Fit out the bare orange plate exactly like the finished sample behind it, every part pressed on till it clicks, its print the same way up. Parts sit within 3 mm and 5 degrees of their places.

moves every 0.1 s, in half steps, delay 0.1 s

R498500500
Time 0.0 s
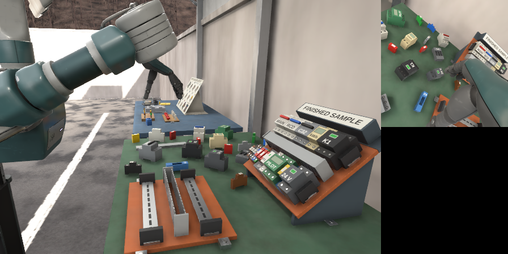C516 R476532462500600501598500521096t515488623i521606624m504606625r487607622l472604602e480490378

Rm500498500
Ri498500500m500481499r500489501l500498501
Ri496500500m500456485r500458494l502476507
Ri495500500m502446462r502437467l506446496
Rm502460457r503451448l507440468
Ri498500500m502483470l505463455
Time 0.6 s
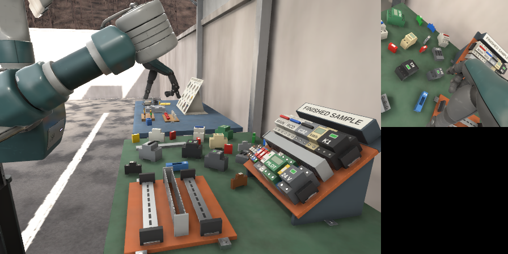C516 R476532462500600501598500521076t515488623i517605624m505552598r489549601l476561605e480490378

Rl501490466
Rm500499494l500500486
Rm500500495r500500495l500501494
R496496502
R496486502e500488500
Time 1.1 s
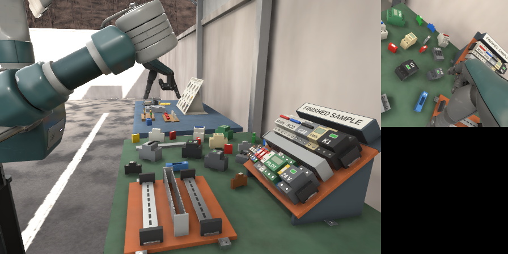C516 R476532462500600501598500521072t515488623i515605624m506543575r490540568l478539561e480490378

R496472500e500472500
R498458500e502460500
R498450500e500454500
R498444500e498452500
R496450500e500456500
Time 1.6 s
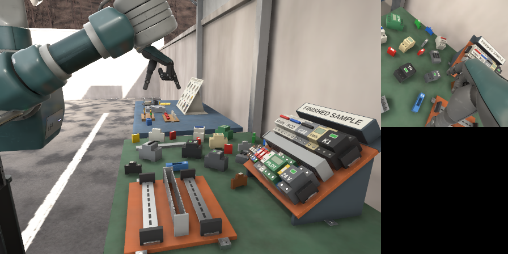C516 R476522462500600501598500521072t515488623i515606624m506543574r490540566l479539560e479482378

R498456500e502458500
R498456502e500456500
R498458502e500458500
R496460500e500460500
R496460500e502462500
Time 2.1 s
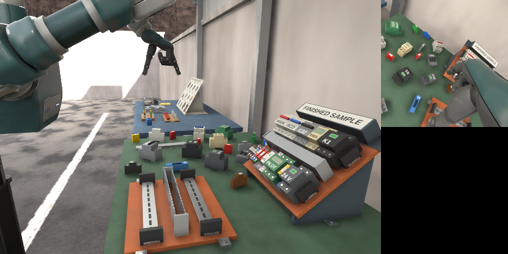C516 R476510462500600501598500521072t515488623i515606624m506543574r490540566l479539560e479470378

R498458500e502460500
R498456500e500458500
R496458500e500460500
R496460502e500462500
R496466502e502466502
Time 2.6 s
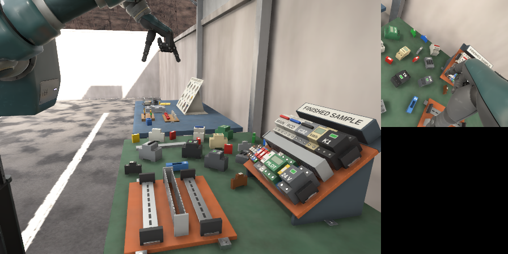C516 R476499462500600501598500521072t515488623i515606624m506543574r490540566l479539560e479459378

R498476500e504470502
R498488500
hold
hold
hold
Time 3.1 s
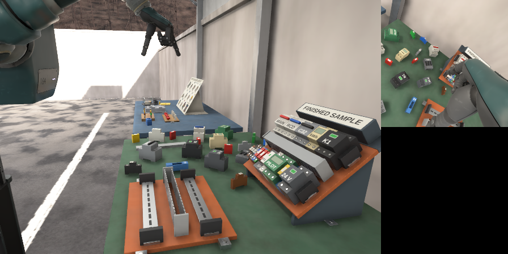C516 R477495462500600501598500521072t515488623i515606624m506543574r490540566l479539560e480453378

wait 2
R496500502
R494502503504502504500
R491506505509504511500
R489508505514508516500e509510487
R487512508517512522500e508510485
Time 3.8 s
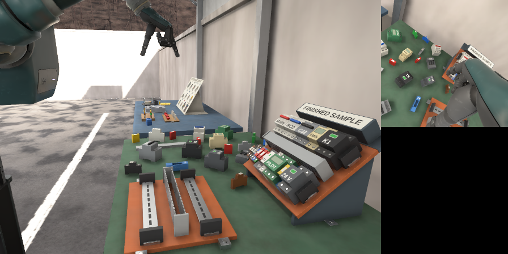C516 R475496463495600505598504519072t515488623i515606624m506543574r490540566l479539560e480454377

R481512512522514530500e510514481
R478512515526518535500e514524478
R476510515529522543500e517532474
R472508515532528549500e517534470
R472500517535532556500e516536466
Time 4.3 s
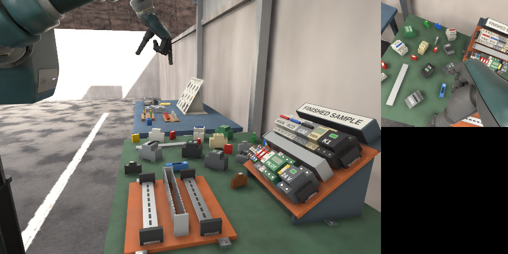C516 R470499467468590530595532507072t515488623i515606624m506543574r490540566l479539560e483459372

R472492517536538564500e516538462
R474486517535542572500e517548458
R480478516533548579500e515550456
R487468514530552587500e513552452
R499458510529554595500e510556446
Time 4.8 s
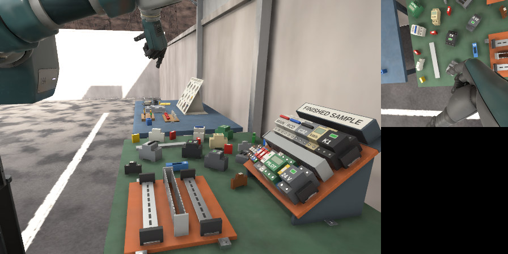C516 R463493473444544570557582495072t515488623i515606624m506543574r490540566l479539560e487469362

R511452505526558602500e506558447
R526448499523558610500e502558445
R543448491520558616500
R562450481516558623500
R577456471515554631500
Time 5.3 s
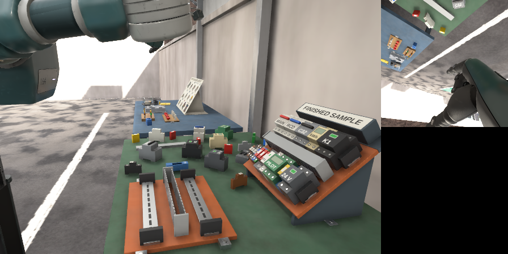C516 R471478473479482596462592509072t515488623i515606624m506543574r490540566l479539560e488483348

R592464461516552635500
R605478451518550639500
R612492441521546643500
R616508428523542644500
R619524418527540642500
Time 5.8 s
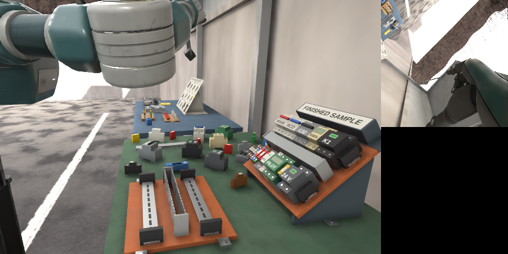C516 R501472459549489587413493548072t515488623i515606624m506543574r490540566l479539560e484498331

R618540410533540641500
R613556402538540638500
R606570393544540634500e453544443
R595580386547542627500e451534445
R586592377550548621500e449526446
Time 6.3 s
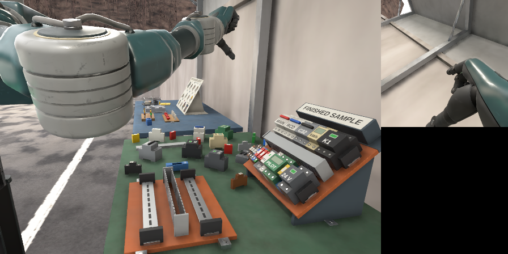C516 R532487433559538571503411546072t515488623i515606624m506543574r490540566l479539560e473508315

R585616351543560612500e443516440
R587632313514570581500e438494435
R576622286474568551500e438472435
R551602279456558539500e439466441
R522580290460548539500
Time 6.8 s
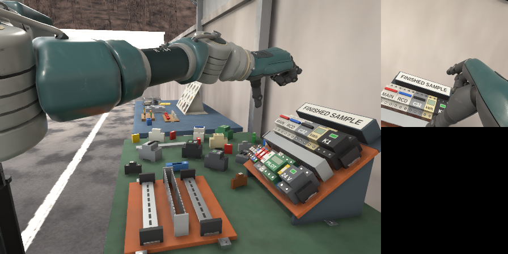C516 R554519385553571546578438506072t515488623i515606624m506543574r490540566l479539560e458509299

R497566303466542538500
R477554319472538539500
R463548337478532539500
R453538357482528538500
R447532375486524536500
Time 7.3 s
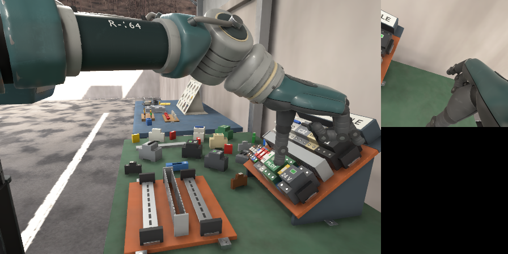C516 R550536335532594510594469488072t515488623i515606624m506543574r490540566l479539560e443500288

R443524394490518531500
R443518412493514527500
R449512429497512525500
R455508445498510520500
R465504460498508516500
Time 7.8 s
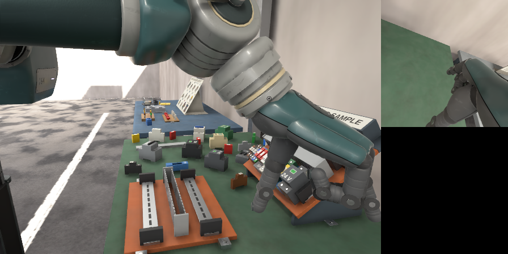C516 R536543310507600501597493475072t515488623i515606624m506543574r490540566l479539560e432494283

R473502473499506512500
R482500486
hold
R496498500498500500500
hold
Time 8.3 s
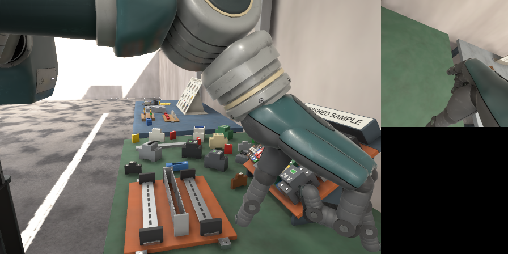C516 R531543304500600501596500472072t515488623i515606624m506543574r490540566l479539560e429492282

hold
hold
hold
R494496503
hold
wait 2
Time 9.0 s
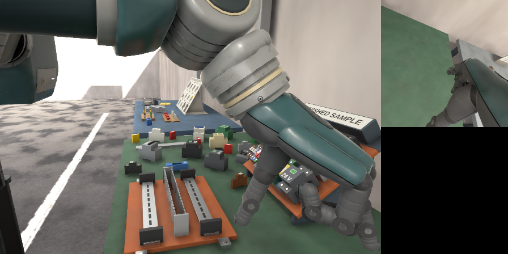C516 R531543304500600500596500471072t515488623i515606624m506543574r490540566l479539560e429492282

R503482522500482500500t500504501i500496501
R507464541500462500500t500510502i500491502
R510456549502456500500t500508501i500492501
R507462543502460500500t500506500i500494500
R503478526500476500500t500504500i500495500
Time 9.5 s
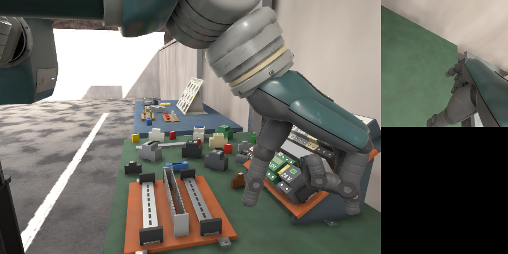C516 R532537311500600500600500492059t515496625i515597626m506543574r490540566l479539560e430492282

R499490510500490500500t500502500i500499500
Rt500513501i500486501m500500499r500501499l500500499
Rt500502500i500499500m500500501r500501500
Rt500509500i500491500m500500499r500500499
Rt500496499i500506499m500500501r500500501l501500500 B503505505
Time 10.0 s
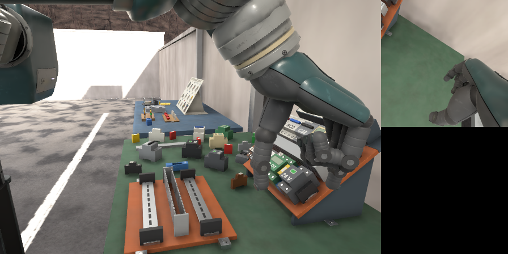C516 R533535314500600500600500503044t515506625i515586626m506543574r490540566l478539559e431493282

B509515515
B516526527
B522537537
B526545546
B530552552
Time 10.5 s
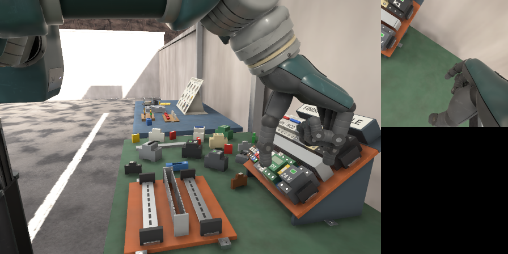C516 R541535334500600501600500510051t515502624i515592625m506543575r490540566l479539559e443493296

B532556556
B533559558
B532559558
B531556556
B528551552
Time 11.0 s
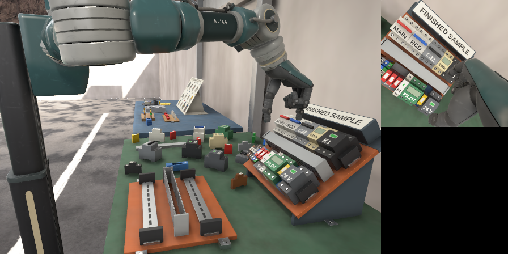C516 R561535401500600500595500530051t515502624i515592625m506543575r490540566l479539559e471493343

B525545546
B521537538
B516527528
B510516517
hold
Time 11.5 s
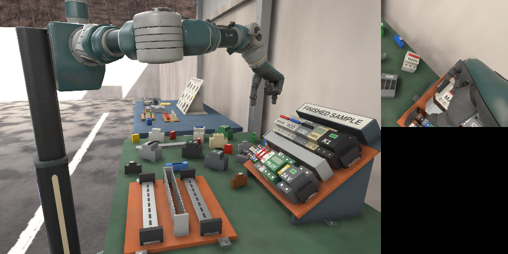C516 R565535454500600500590500544051t515502624i515592625m506543575r490540566l479539559e485492382

hold
hold
hold
hold
hold
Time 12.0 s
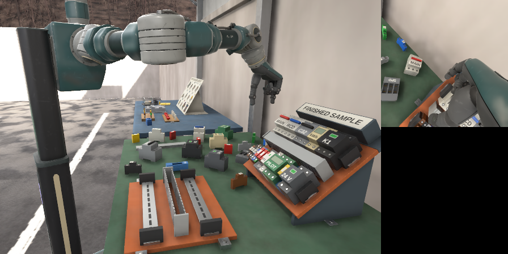C516 R565535455500600500589500545051t515502624i515592625m506543575r490540566l479539559e486493385

hold
hold
hold
hold
R498500502
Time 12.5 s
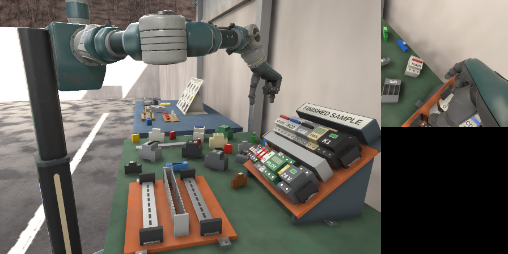C516 R565535457500600500589500545051t515502624i515592625m506543575r490540566l479539559e486493385

R506512513500496500500
R515530526500492500500
R529552543500488500500
R539568556500484498500
R546580565500482498500
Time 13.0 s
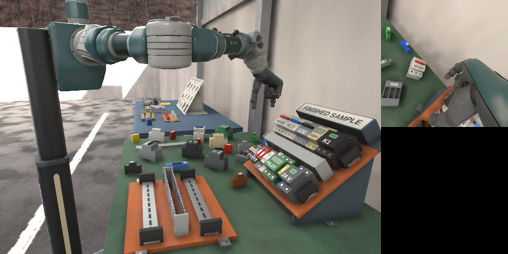C516 R569541462500600500587500550051t515502624i515592625m506543575r490540567l479539559e490496390

R546584567500482500500
R548584567500482500500
R548584567500480498500
R546580565500480498500
R541572560500484498500
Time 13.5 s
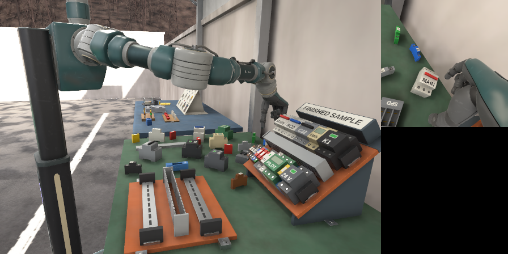C516 R582563479499600500577501564051t515502624i515592625m506543575r490540567l479539559e502509409

R532554547502488498500
R520536532502492498500
R508516513500496498500
hold
R496496498500500498500
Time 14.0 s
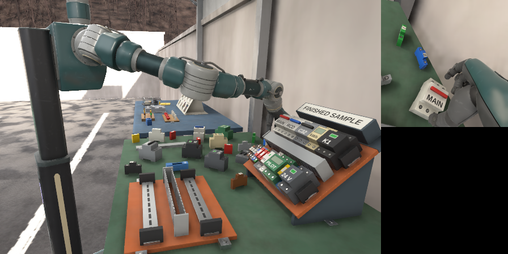C516 R590576490499600500570500571051t515502624i515592625m506543575r490540567l479539559e506517426

hold
hold
R502520502t500504500i500496500
R504542504502500498500t500510500i500490500e503514526
R502546504t500513500i500487500
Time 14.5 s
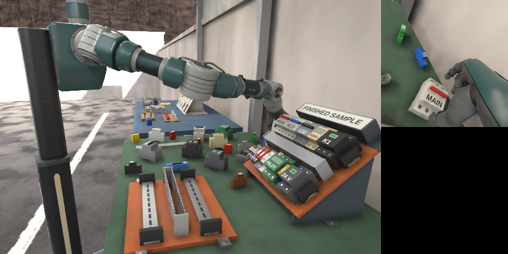C516 R591577490500600500570500571050t515503624i515591625m506543575r490540567l479539559e506517426

R500530502t500512500i500487500
R496514500t500511500i500488500
Rt500508500i500495500
Rt500496500i500499500
Rt500502499i500494499m500500499r500500499
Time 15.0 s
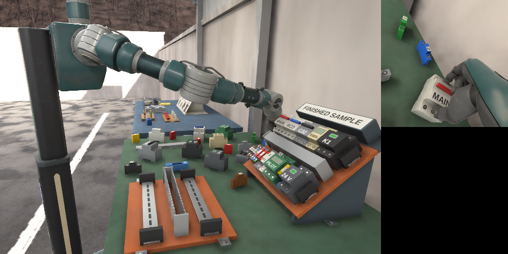C516 R591585490501600501570499571026t515518625i515575625m506543575r490540567l479539559e506520429

Rt500509499i501487498m500500497r500500497l500500498
R496494500t501516497i502483496
R496476500i502485497m500500497r500500497l501500497
R494456501500502500500t501518497i502483496m500500497r500500497
R484438498m500500497r500500497l501500498
R465436492m500500497r500500497l500500498
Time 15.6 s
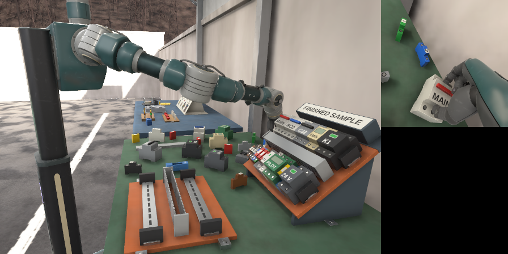C516 R591580490501600501570499571025t515518624i516572625m506543570r490540562l480539556e506517426

R437446481500502500500m500500497r500500497l500500498
R408462475500504500500
R390474469500506500500m500500497r500501497l500501498
R383474467500506502500
R379474468500506502500
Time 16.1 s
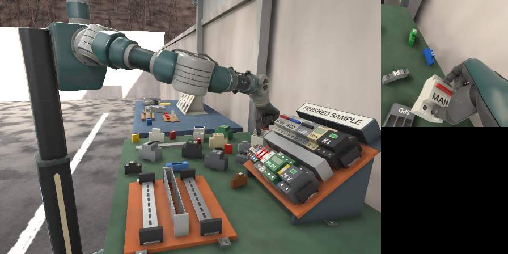C516 R574570485502600500572499569025t515518624i516572625m506543566r491540559l479539553e500510407

R381476468500506502500t502517497m500501498r499501499l500501499
R386484469
R394490472500504502500
R417494478500504502500m500501499r500501499l500501499
R444496486
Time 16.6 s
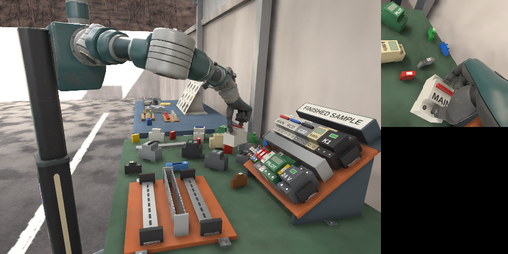C516 R545565476501600501576499566026t516518624i516572625m506544563r490542557l479541552e488499388

R471498493
hold
hold
hold
B500500499
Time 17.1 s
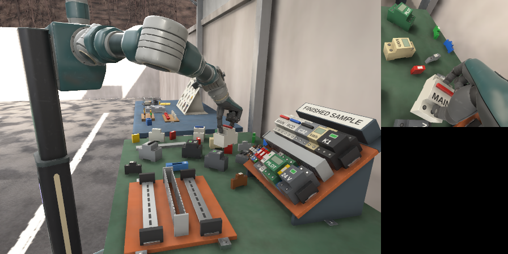C516 R538565474500600501576499565026t516518624i516572625m506545562r490542556l478542551e485496385

B496501490
B490503473
B483506455
B479508442
B476509436
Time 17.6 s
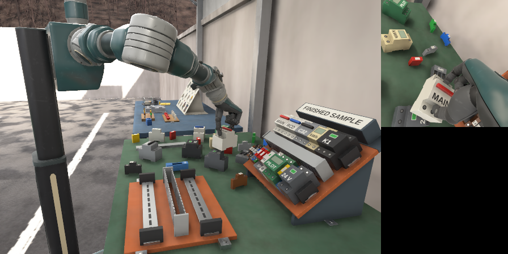C516 R535565463500600500580500560026t516518624i516572625m506545562r490542556l478542551e476495377

B477509438
B481508448
B487505464
B494502483
hold
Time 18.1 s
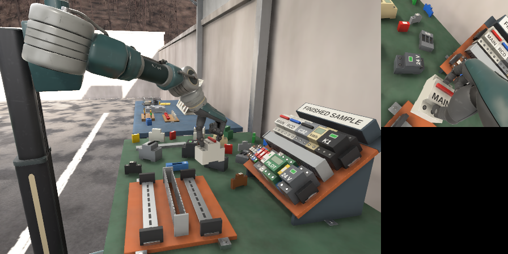C516 R518565432501600501591499542026t516518624i516572625m506545562r490542556l478542551e444496360

hold
hold
hold
hold
hold
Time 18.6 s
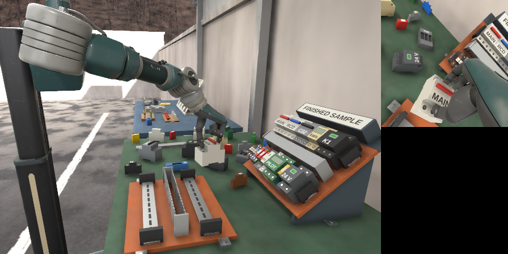C516 R519565432500600501591499542026t516518624i516572625m506545562r490542556l478542551e444496359

hold
hold
R483502492500506500500
R466506482500514500500
R444512468500522500500
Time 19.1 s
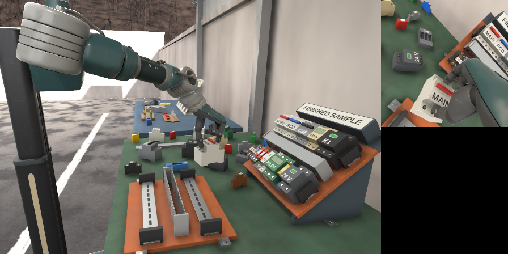C516 R517566431500600501591499540026t516518624i516572625m506545562r490542556l478542551e443495359

R433518462500526498500
R441532465500522498500
R457544477500516500500
R479546490
R492538499
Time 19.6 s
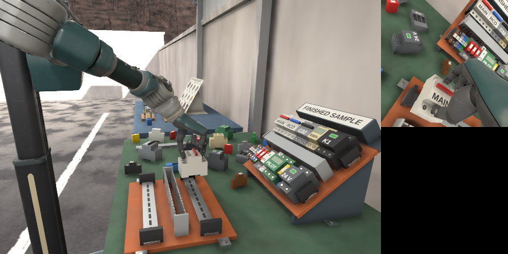C516 R504573422501600501597499523026t516518624i516572625m506545562r490542556l478542551e436488356

R496522500498502500500
hold
R498496502500500500500
R498496502
hold
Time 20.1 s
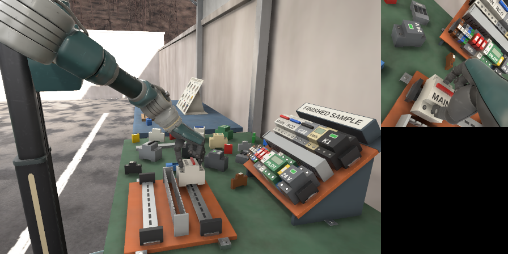C516 R503579422501600500598499521026t516518624i516572625m506545562r490542556l478542551e437490356

hold
hold
hold
hold
hold
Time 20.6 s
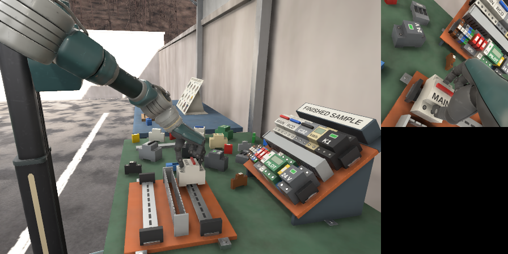C516 R503579422501600500598499521026t516518624i516572625m506545562r490542556l478542551e437490356

R495504511498500498500
R494514519
R492524517498500500500
R495528505498500500500
R494530497498500500500
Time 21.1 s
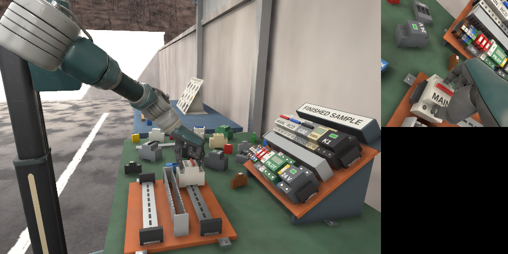C516 R503582424501600499598499521026t516518624i516572625m506545562r490542556l478542551e439493357

R491538495498500502500
R491536495
hold
R494526497
R496516498
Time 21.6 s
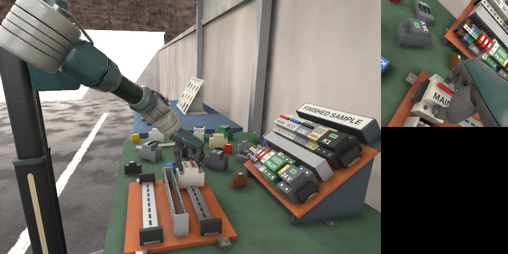C516 R503583424502600499598498522026t515518624i515572625m506545562r490542556l478542551e440494357

R498504500
R498496500500500500500
R498496502
hold
hold
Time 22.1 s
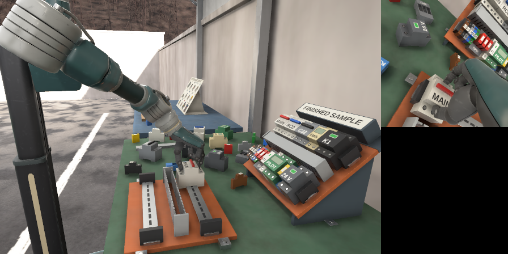C516 R503582424501600499598499522026t516517624i516571625m506545562r490542556l478542551e440493357

Rt500509499i500492499
R496496500t500499500i500499500
Ri500501500
R498492502t500498500i500501500
R501474506500502500500t500498500i500501500
R510454513500506498500t500497500i500502500
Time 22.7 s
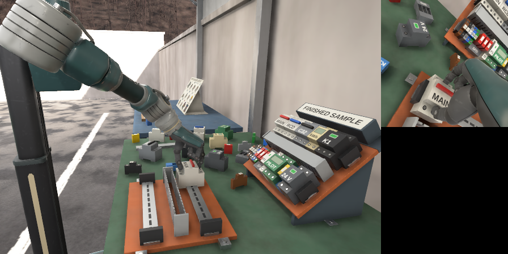C516 R503582424501600499598499522029t516515624i515574625m506545562r490542556l478542551e439493357

R534444534500516498500t500492500i500509500m500499504r500500503l500499503
R557444560500524500500t500488500i500515500m500498507r500499504
R578446577500532502500t500485500i500518500m500499508r500497504l501498506
R587446586500538500500t500484500i500518500m500500506r500499505l500499503e597574571
R591446588500540498500t500488499i500514499m500500505l500500503e603566591
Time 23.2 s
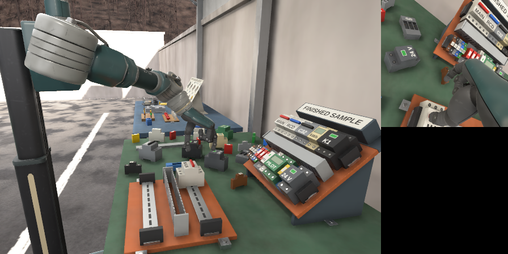C516 R514568435501600500600499505049t515502625i515589625m506543569r490541560l478540554e448502363

R589446586500540498500r500501503l500500502
R578458579500536500500r500500502
R568472568500532500500r500500502
R555502554500526498500l500500501
R546534547500522498500r500500501
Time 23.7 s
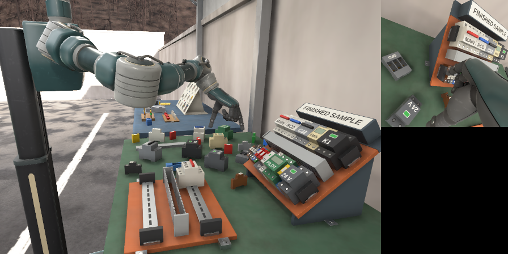C516 R536557456500600500596500472068t515490624i515603625m506543574r490541565l478540558e473515389

R550564550500524498500
R559582559500528498500l501499501e532534603
R564590565500528498500
R564586563500528498500
R548568549500522498500
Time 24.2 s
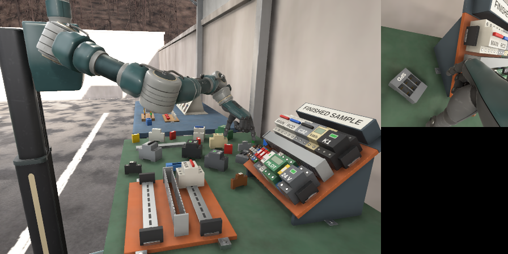C516 R552573470500600500587500450068t515490624i515603624m506543574r490541566l479539560e481523414

R530546533500516498500
R514522513
hold
hold
hold
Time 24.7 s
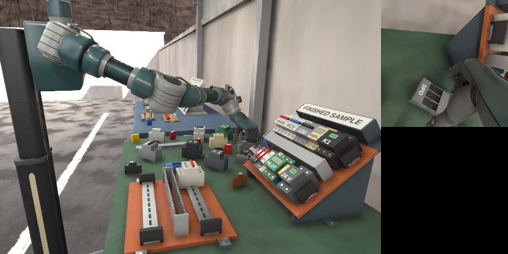C516 R559584478500600500580500440068t515490624i515603624m506543574r490541566l479539560e483527430

R500524500502500498500t500505501i500494501
R502548500t500511501i500488501
R500552500t500514500i500486500
R500536502t500511500i500489500
R498520500t500510500i500489500
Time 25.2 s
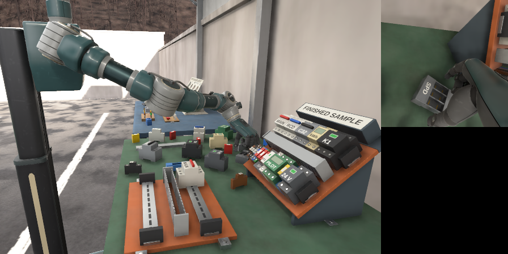C516 R560592478501600501580500440051t516501625i515591626m506543574r490541566l479539560e481530432

Rt500512500i500488500
Rt500502500i500499500
Rt500507500i500495500m500500499r500500499l500500499
Rt500512499i501489499m500500497r500500497l500500497
Rt500518497i501483497l501500497
